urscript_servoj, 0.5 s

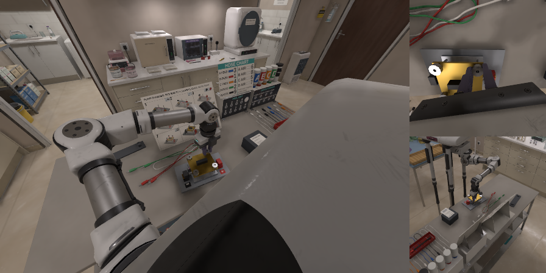R joints -5 103 95 112 80 81 -99, 534 -356 93, 0 1 -100, -11 -99 -1, 23. Torso joints 657. Base. Camera 230 -56 603, 53 -49 -69, -68 -73 0
servoj([-0.0867, 1.7978, 1.6510, 1.9473, 1.3898, 1.4214, -1.7243])
rq_move(203)
set_torso([0.657])
set_base([0.000, 0.000, 0.0000])

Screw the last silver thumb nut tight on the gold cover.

servoj([-0.0901, 1.7359, 1.6140, 1.9467, 1.4360, 1.4719, -0.5329])
rq_move(213)
set_base([0.000, 0.000, -0.0002])
